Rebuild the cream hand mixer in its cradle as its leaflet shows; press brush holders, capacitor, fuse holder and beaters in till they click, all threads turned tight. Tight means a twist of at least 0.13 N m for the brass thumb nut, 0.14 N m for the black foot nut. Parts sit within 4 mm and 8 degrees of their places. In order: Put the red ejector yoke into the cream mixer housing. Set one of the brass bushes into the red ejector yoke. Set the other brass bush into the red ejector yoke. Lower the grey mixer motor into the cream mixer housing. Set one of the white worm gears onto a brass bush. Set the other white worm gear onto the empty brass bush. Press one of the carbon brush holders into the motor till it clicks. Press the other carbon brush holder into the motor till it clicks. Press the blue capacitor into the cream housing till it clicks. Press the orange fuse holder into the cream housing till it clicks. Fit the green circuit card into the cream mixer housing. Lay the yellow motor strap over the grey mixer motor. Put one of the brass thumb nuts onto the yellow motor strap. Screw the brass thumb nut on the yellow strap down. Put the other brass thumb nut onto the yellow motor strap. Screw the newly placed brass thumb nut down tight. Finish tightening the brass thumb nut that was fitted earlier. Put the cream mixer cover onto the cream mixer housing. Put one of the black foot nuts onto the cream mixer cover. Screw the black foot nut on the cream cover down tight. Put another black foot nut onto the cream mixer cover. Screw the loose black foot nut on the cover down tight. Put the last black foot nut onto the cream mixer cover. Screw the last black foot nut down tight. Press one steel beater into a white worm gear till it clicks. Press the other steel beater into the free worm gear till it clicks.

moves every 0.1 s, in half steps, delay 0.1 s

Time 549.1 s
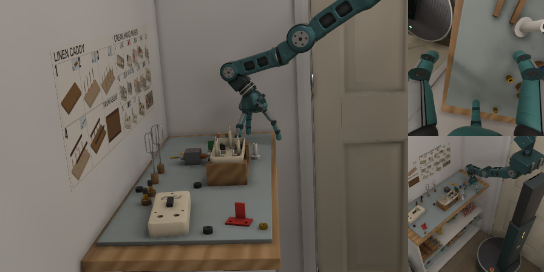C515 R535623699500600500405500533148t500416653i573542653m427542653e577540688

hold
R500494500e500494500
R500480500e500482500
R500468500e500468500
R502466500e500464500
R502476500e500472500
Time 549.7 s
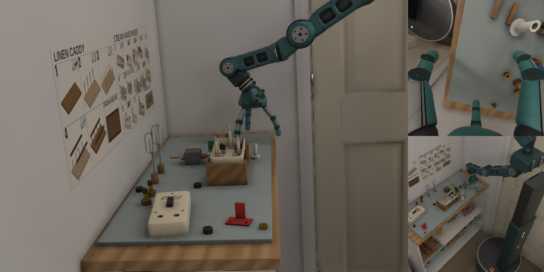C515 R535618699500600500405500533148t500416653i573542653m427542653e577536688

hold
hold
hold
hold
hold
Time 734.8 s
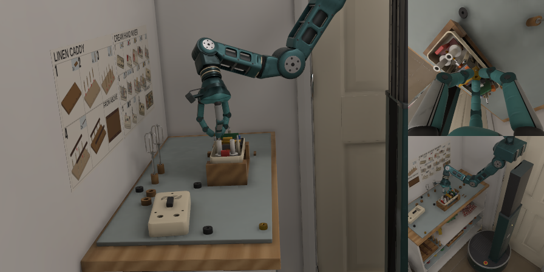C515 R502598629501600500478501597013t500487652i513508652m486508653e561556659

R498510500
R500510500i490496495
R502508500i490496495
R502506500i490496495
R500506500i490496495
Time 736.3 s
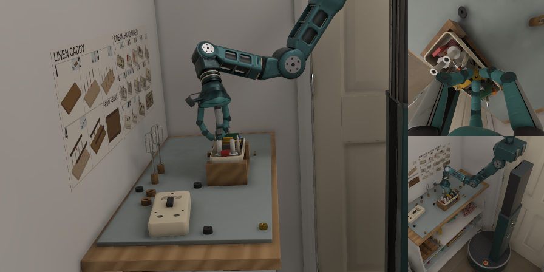C515 R502601629501600500478501597016t500486652i514508652m485509653e561556659

R500488500t500498500
R500480500
R500484500t500498500
Rt500498500
R500500500
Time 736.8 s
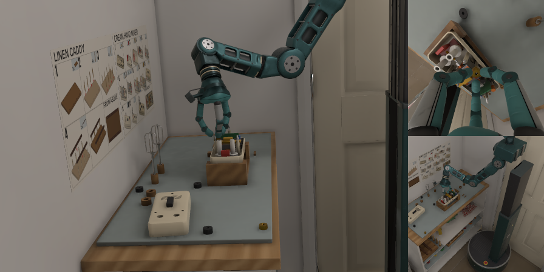C515 R502598629501600500478501597020t500483652i516509652m484509653e560555659

hold
Rt500503500i498499500m503498499
R502498502500498500500t500505500i497498500m505497499
R502496502502498502500
R502498502502498502500t500505500i496498500m504498500
R500500500500498500500t500505500i496498500m504498500
R500500500500498500500t500505500
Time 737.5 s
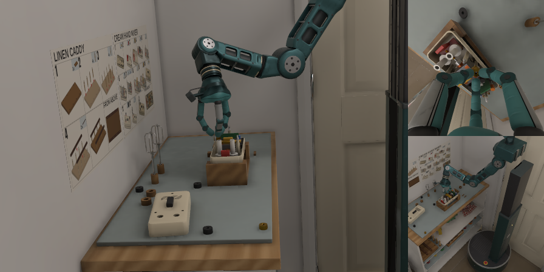C515 R502597629500600500476500597011t500487652i513507652m488507652e561555659

R500502500500498500500t500505500i496498500m504498500
R500502500500498500500t500505500i496498500m504498500
Rt500504500i496498500m504498500
Ri496498500m505497500
Rt500502499i499499499m502499499
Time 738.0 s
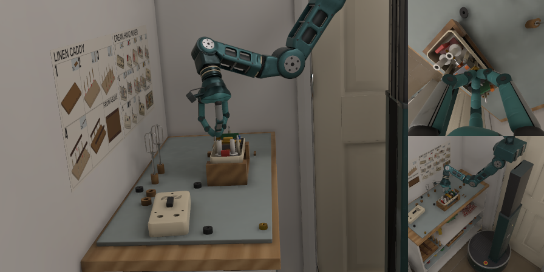C515 R502598629500600500475500597001t500493653i508505653m492505653e560555659

R500502500t500504498i496498498m504498498
R500508500t500502498i498499498m502499497
R500514502500508500500t500498499i500500499m499500499
R500516502500550500500t500495499i502501499m497501499
R500520502500594500500t500495500i502501500
R502518502500616500500t500494501i502501501
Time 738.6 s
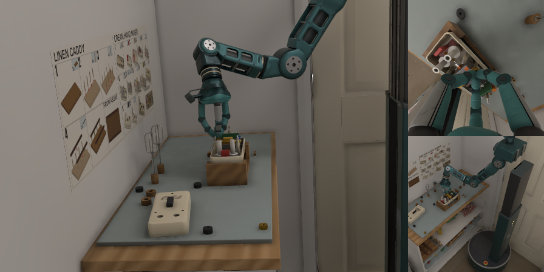C515 R502598629500600500489500599001t500492652i508505652m492505652e563557660

R502516500500622500500i503502502m497502502
R502512500500622498500t500499500
R502506500500606500500t500501500i504502503m496502503
R502500500500522500500
R502496500500434500500i505503503
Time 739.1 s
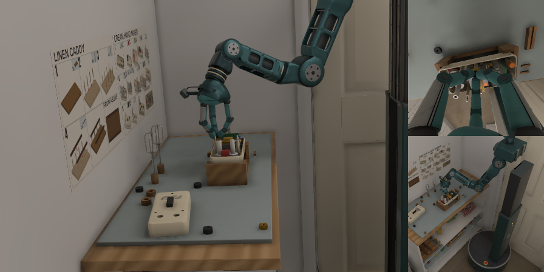C515 R502599629500600500581500559004t500487652i508505651m492505651e575563659

R500498502500390500500
R498500502500380500500m501500500
R498504500500378500500i500500499m501499499
R498508498498394500500i498499499
R498512498498478498500
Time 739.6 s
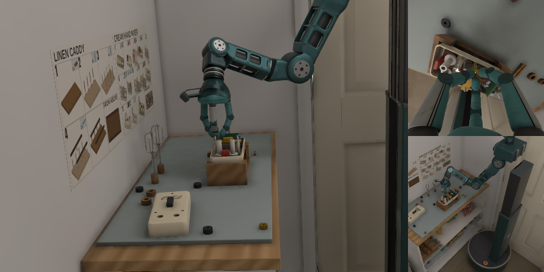C515 R502599629499600501506499600009t500488652i512507654m489506653e566559660

R500514500500568498500
R502512502500612500500m502499500
R502512502500622500500
R502508500500624500500t500498501
R500504500500608500500i498499499
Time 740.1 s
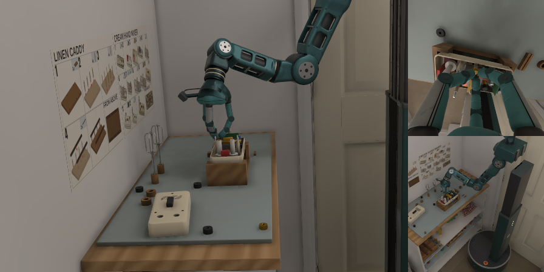C515 R502599629500600500551500586008t500489652i511507653m489506653e571562660

R500498500500524500500t500498501m501499499
R500492500500436500500
R498494500500390500500t500499501
R496498500500380502500
R498506500498380502500t500501500i500500501m499500501
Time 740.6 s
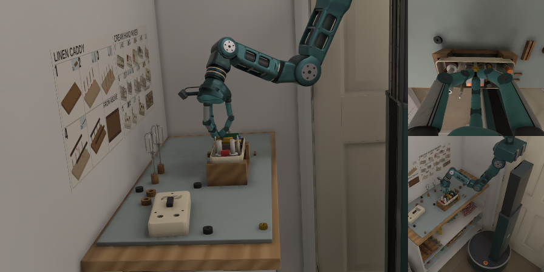C515 R502598629501600501549499587007t500487653i510506652m491505652e571562660

R498510500498396500500i501500500
R500514498498478498500
R500516498500568498500i503501502
R502516498500614498500
R502514498500622500500i504502503
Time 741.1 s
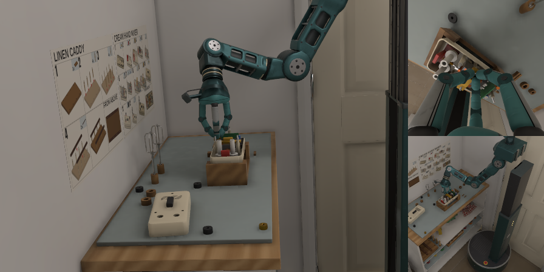C515 R502599629500600500509500600006t500488653i508505651m490506653e566559660

R502512498500622500500
R500506498500608500500t500501499i505503503
R500500498500526500500m500500499
R500496498500436500500i505503503
R500496502500390500500i505503503
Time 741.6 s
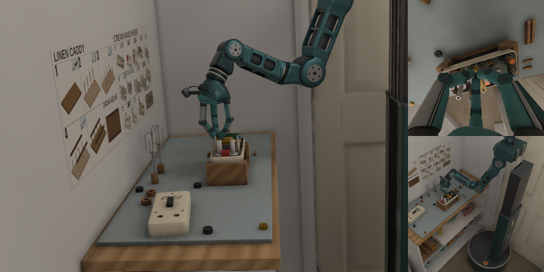C515 R502599629500600500579500561006t500489652i509505652m490506653e575563659

R498500502500380500500t500499501i503501502
R496506502498378500500i499499500m500500501
R496510500498396500500i497498499
R498510500498478500500i497498498
R500514500500568500500
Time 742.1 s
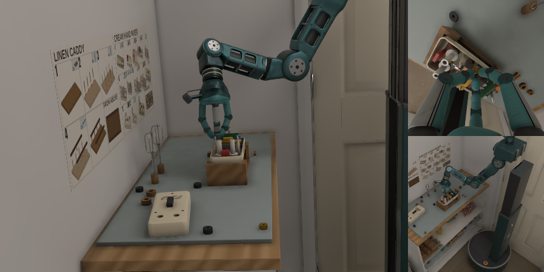C515 R502599629500600500488500599009t500489652i513507654m489506652e563557660

R500514500500614500500
R500512500500622500500i498499499
R500510500500624500500
R498504500500608500500i498499499
R498498500500526502500
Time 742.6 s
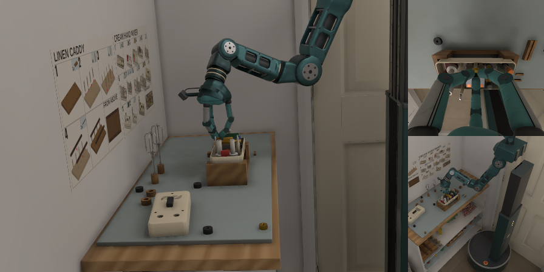C515 R502599629501600500568500573007t500488652i511506653m490506652e574563659

R500494500502434502500
R498494502502390500500
R496498502500380500500
R498506500498380500500i501500500
R498510498498396500500
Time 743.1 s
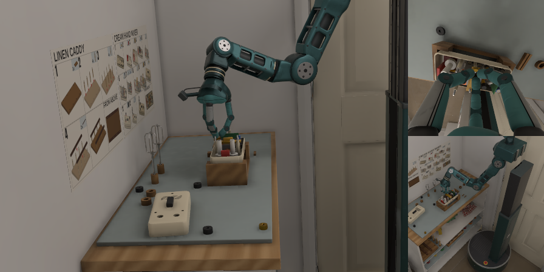C515 R502598629500600501528499596007t500488653i510506652m490506653e568560660

R498512498498480500500
R500514500500568500500
R500514500500612500500i501500501
R500512500500624500500
R500510500500624500500
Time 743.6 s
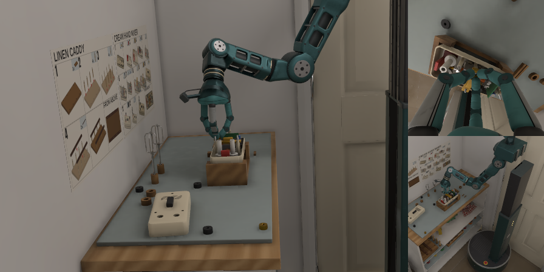C515 R502599629500600500530500595007t500488652i510506652m489506653e569560660

R500504500500608500500
R500498500500524502500
R498494500500436502500i501500501m500500499
R498494502500392502500
R498496502500388502500
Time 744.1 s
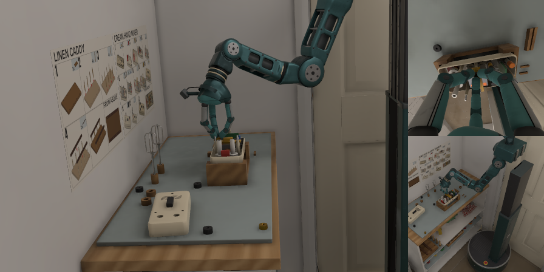C515 R502599629501600500567499575007t500488653i511506653m490506653e574563659

R498498500500428502500m500500501
R498500498498474500500m500500501
R498500498
hold
R500500502500492500500
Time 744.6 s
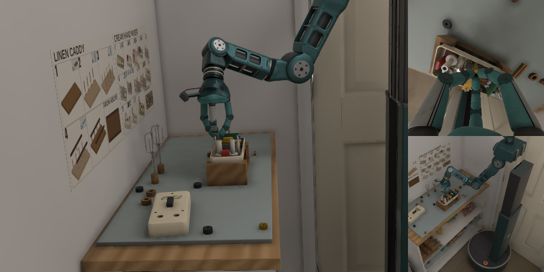C515 R502598629500600500519500598008t500488653i511506653m490506653e567560660

R500506502502452500500
R498512500502424500500
R498512500500484500500
R500514500500568500500i499500500
R502514500500612500500
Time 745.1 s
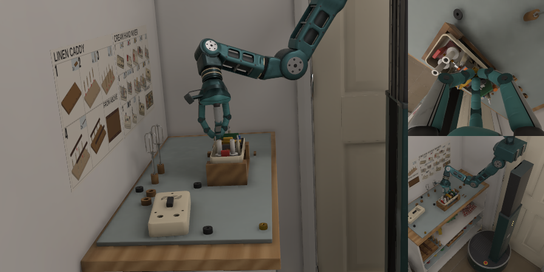C515 R502599629500600500491500600008t500488653i511506653m489506653e563557660

R500512498500622500500i499500499
R500508498500624500500
R498504498500608502500t500501499
R498498498500524502500
R500492500500434500500
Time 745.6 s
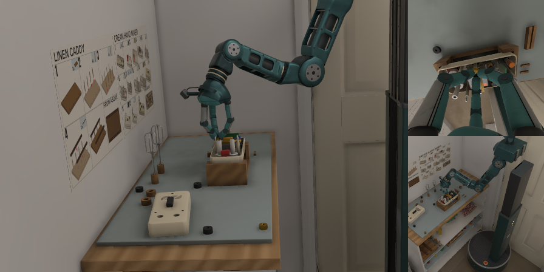C515 R502599629501600501581499559007t500488653i510506652m490506652e575563658

R498494502500390500500
R496498502498380500500
R498506500498380500500t500500501
R498510498498396500500
R500512498498478500500
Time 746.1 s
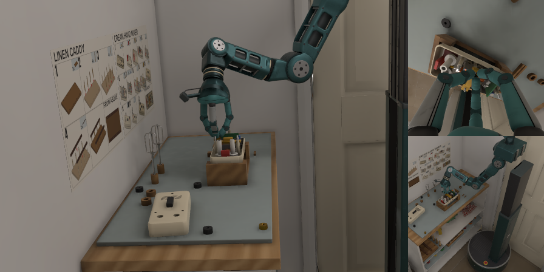C515 R502599629500600501506499600007t500489652i510506652m490506653e566559660

R500514500500568500500i500500501
R502514500500614498500t500498501
R502512500500624498500
R502510500500624500500
R502504500500606500500t500498500m501499499
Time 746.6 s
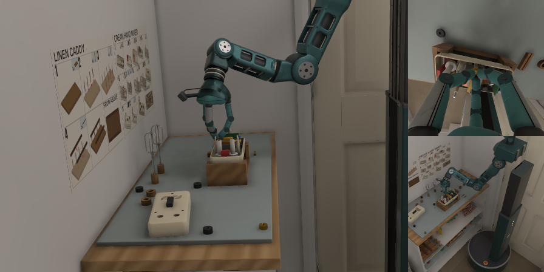C515 R502599629500600500551500586006t500489652i510506652m489506653e571562660

R502498498500524500500t500497500i501501501
R500494498500436502500
R498494500500390502500t500499500
R496498502500380500500t500501500
R498506502500380500500
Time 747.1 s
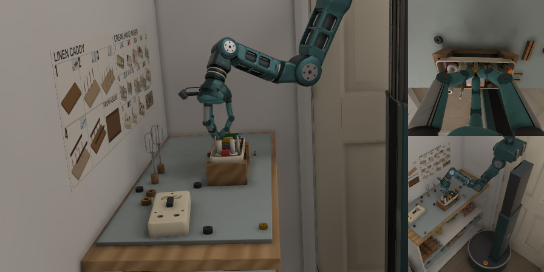C515 R502598629500600501549499587008t500486652i511506653m490506652e571562660

R498510500498396500500
R498512498498478500500t500501500
R500514498500568500500m499500501
R502514498500614500500
R502512498500624500500
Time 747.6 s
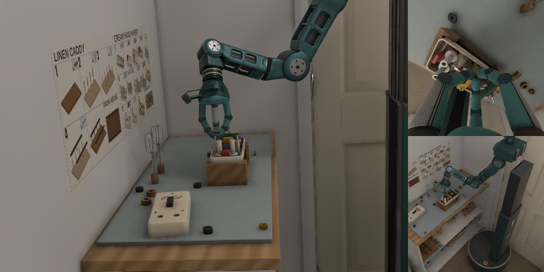C515 R502599629499600500509500600007t500488652i510506652m490506652e566559660

R500510498500624500500
R500504498500608500500
R500498498500524500500
R498494498500434502500m499501501
R498494502500390502500i499500499
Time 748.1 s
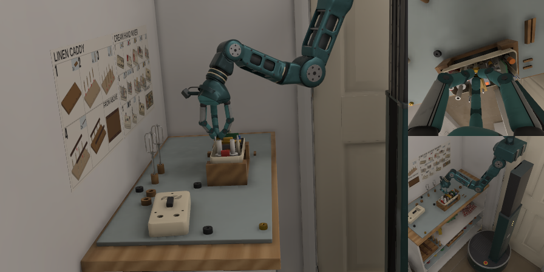C515 R502599629501600500579499561008t500488652i511506653m490506653e575563659

R498498502498380500500
R498504500498380500500
R496510500498396500500m500500499
R498512500500478500500
R500514500500568500500i500500501
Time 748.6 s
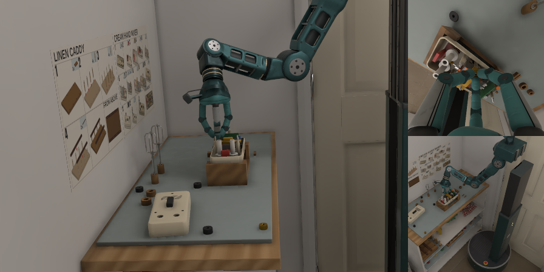C515 R502599629500600500488500599007t500489652i510506652m489506653e563557660

R502512500500614500500m501499500
R502512500500624500500t500499501
R502508500500624500500t500499501
R500504500500608500500m502499500
R500498498500524500500t500499501
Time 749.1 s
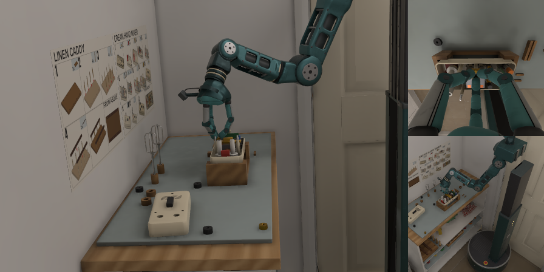C515 R502599629500600500569500573007t500489652i510506652m489506653e574563659

R502494500500434500500i501500501
R500494502500390500500
R496498502500380502500m499500500
R496506500498380502500t500501499i500500499
R498510498498396500500
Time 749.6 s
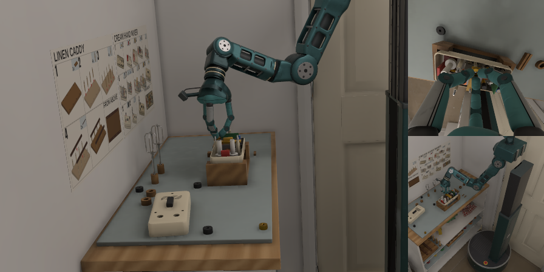C515 R502599629500600501528499596007t500487653i511506653m490505653e569560660

R498510498498480500500
R498514500500568500500
R500514500500614500500t500499500
R500512500500624500500i499500500
R500508500500624500500
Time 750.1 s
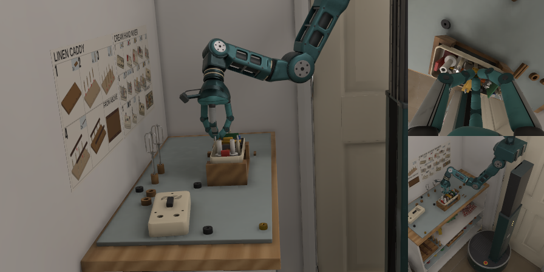C515 R502599629500600500531500595007t500488652i511506652m490506652e569560660

R498504500500608500500t500500501
R498498500500524502500t500502500i497498499m503498499
R500492500500434502500t500505497i493496496m507496496
R498494502500390502500t500507496i491495495m509495495
R496496500500388502500t500498501i501500501m498501501
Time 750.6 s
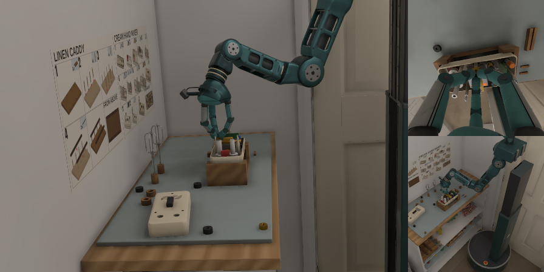C515 R503599629501600500567499575004t500490652i510506652m492505651e574563659

R498498498498430502500i503502502m496502502
R498498498498474500500t500497502
hold
hold
R500506502502452500500
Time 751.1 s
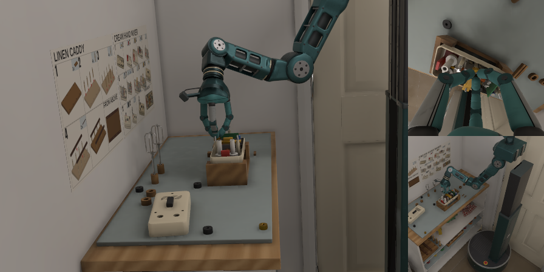C515 R502598629500600500519500598007t500488653i510506652m490506652e567560660

R500512502500418500500
R498512500498480500500
R500514500500568500500
R502514498502612500500
R502512498500624500500m500500501
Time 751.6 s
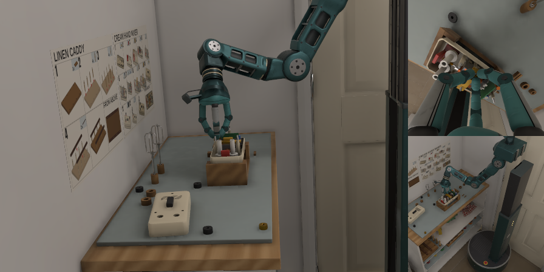C515 R502599629500600500509500600007t500488652i510506652m490506652e566559660

R500508500500624500500
R500504500500606500500
R500498500500524500500
R500494500500436500500
R498494500500392500500
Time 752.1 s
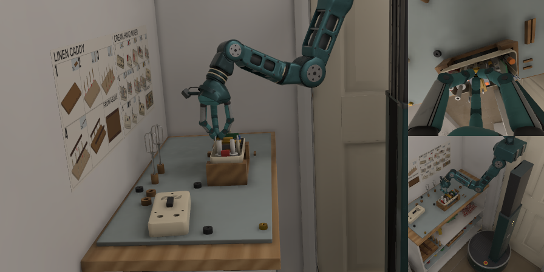C515 R502599629501600500579499562007t500488653i511506652m490506653e575563659

R498498500498380502500
R498506500498378500500
R498510500498396500500
R498510500498478500500
R500514500500568500500
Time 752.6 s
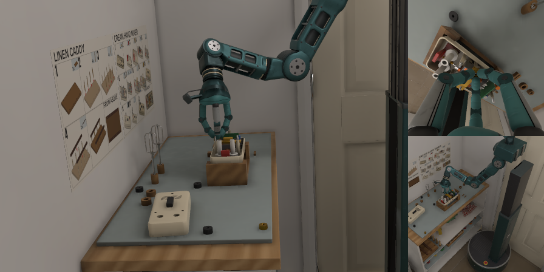C515 R502599629500600500488500599007t500488653i510506652m490506653e563557660

R502514500502614498500
R502512498500624498500
R502508500500624500500m501500499
R500504500500608502500
R500498498500524502500i501501501
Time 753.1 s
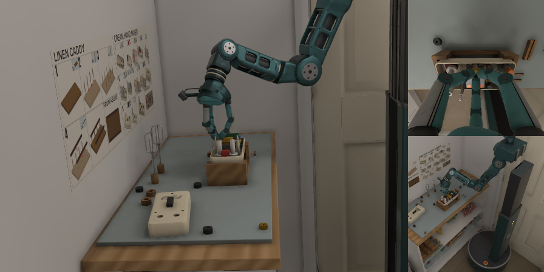C515 R502599629501600500569499572007t500488652i510506652m489506653e574563659

R500492500500434500500
R498494502500390500500i500500501
R496498502500380502500
R498506500500380500500i499500500m500500501
R498510498498396500500
